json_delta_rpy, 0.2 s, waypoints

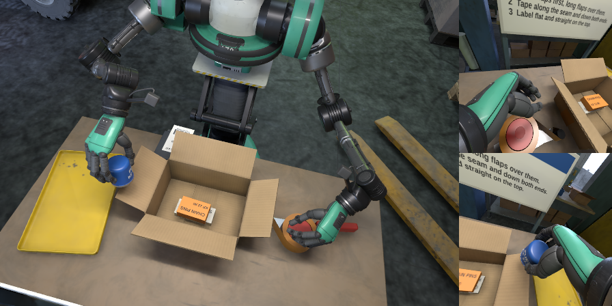R 589 -145 251, 20 22 -96, 95 -26 14, 49, tips 16 15 124, 21 78 125, 4 80 125, -13 72 121, -27 74 109. L 570 311 152, 1 -71 -70, -100 -2 0, 8, tips 15 -35 125, 21 -58 126, 4 -58 125, -12 -59 122, -28 -61 109. Base. Camera 881 155 875, -56 -8 -83, -25 96 8

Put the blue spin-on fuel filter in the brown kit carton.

{"right": {"position": {"x": -3.9, "y": 53.7, "z": -0.4}, "rotation": {"roll": -1.4, "pitch": -1.2, "yaw": 2.5}, "grip": 0.36, "thumb": {"thumb_x": 0.0, "thumb_y": 22.0, "thumb_z": -4.0}, "index": {"index_x": -0.7, "index_y": -12.9, "index_z": -2.0}, "middle": {"middle_x": 0.6, "middle_y": -8.9, "middle_z": -1.9}, "ring": {"ring_x": 0.2, "ring_y": -1.6, "ring_z": -0.4}, "little": {"little_x": 0.0, "little_y": 0.4, "little_z": 0.0}}, "left": {"position": {"x": -0.1, "y": 0.1, "z": -0.1}, "thumb": {"thumb_x": 0.0, "thumb_y": -0.3, "thumb_z": -0.7}, "index": {"index_x": 0.3, "index_y": 0.7, "index_z": -0.5}, "middle": {"middle_x": 0.0, "middle_y": 0.3, "middle_z": -0.1}, "ring": {"ring_x": 0.0, "ring_y": 0.1, "ring_z": 0.0}, "little": {"little_x": 0.0, "little_y": 0.1, "little_z": 0.0}}, "base": {"forward": 0.1, "left": 0.1, "turn_left": 0.0}}
